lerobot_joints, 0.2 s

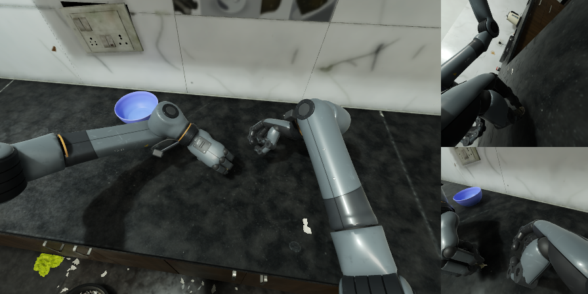R joints 30 32 -14 81 73 -77 13, 614 -176 61, -39 55 -74, 91 33 -23, 4, tips 17 32 108, 25 60 109, 6 44 75, -13 40 67. L joints 59 25 -78 53 -39 55 50, 555 -97 24, 20 -46 -87, 60 76 -27, 0, tips 16 -37 123, 24 -53 125, 6 -44 70, -13 -40 62. Torso joints 675. Camera 211 -139 584, 60 9 -80, 14 -99 -1
{"right_j1.pos": 29.5, "right_j2.pos": 32.2, "right_j3.pos": -13.5, "right_j4.pos": 80.6, "right_j5.pos": 72.7, "right_j6.pos": -76.6, "right_j7.pos": 13.4, "right_grip.pos": 4, "right_thumb_x.pos": 17.0, "right_thumb_y.pos": 32.0, "right_thumb_z.pos": 107.8, "right_index_x.pos": 25.2, "right_index_y.pos": 60.5, "right_index_z.pos": 108.8, "right_middle_x.pos": 5.6, "right_middle_y.pos": 43.8, "right_middle_z.pos": 75.2, "right_ring_x.pos": -13.1, "right_ring_y.pos": 40.2, "right_ring_z.pos": 67.3, "left_j1.pos": 58.6, "left_j2.pos": 25.0, "left_j3.pos": -78.1, "left_j4.pos": 52.5, "left_j5.pos": -38.8, "left_j6.pos": 55.4, "left_j7.pos": 50.1, "left_grip.pos": 0, "left_thumb_x.pos": 16.2, "left_thumb_y.pos": -36.8, "left_thumb_z.pos": 123.2, "left_index_x.pos": 24.0, "left_index_y.pos": -52.6, "left_index_z.pos": 124.9, "left_middle_x.pos": 5.6, "left_middle_y.pos": -43.9, "left_middle_z.pos": 69.7, "left_ring_x.pos": -13.2, "left_ring_y.pos": -40.5, "left_ring_z.pos": 61.8, "t1.pos": 675.4}

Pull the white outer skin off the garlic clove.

{"right_j1.pos": 29.5, "right_j2.pos": 32.2, "right_j3.pos": -13.6, "right_j4.pos": 80.6, "right_j5.pos": 72.6, "right_j6.pos": -76.6, "right_j7.pos": 13.4, "right_grip.pos": 4, "right_thumb_x.pos": 16.9, "right_thumb_y.pos": 32.0, "right_thumb_z.pos": 107.8, "right_index_x.pos": 25.3, "right_index_y.pos": 60.6, "right_index_z.pos": 108.9, "right_middle_x.pos": 5.6, "right_middle_y.pos": 43.8, "right_middle_z.pos": 75.5, "right_ring_x.pos": -13.1, "right_ring_y.pos": 40.2, "right_ring_z.pos": 67.6, "left_j1.pos": 54.0, "left_j2.pos": 27.1, "left_j3.pos": -74.5, "left_j4.pos": 56.7, "left_j5.pos": -38.4, "left_j6.pos": 52.1, "left_j7.pos": 43.0, "left_grip.pos": 0, "left_thumb_x.pos": 17.3, "left_thumb_y.pos": -40.6, "left_thumb_z.pos": 122.1, "left_index_x.pos": 24.1, "left_index_y.pos": -49.3, "left_index_z.pos": 123.6, "left_middle_x.pos": 5.6, "left_middle_y.pos": -43.8, "left_middle_z.pos": 70.2, "left_ring_x.pos": -13.2, "left_ring_y.pos": -40.5, "left_ring_z.pos": 62.4, "t1.pos": 675.4}
